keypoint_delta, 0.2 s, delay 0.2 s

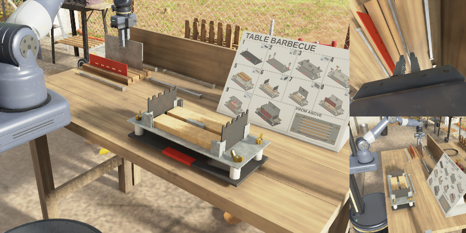R -210 450 1598, 0 100 0, 63 0 78, 16. Base. Camera 582, 1 45 89, 100 -2 0

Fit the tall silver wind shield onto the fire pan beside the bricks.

R500507500499500500499500500 B500500500
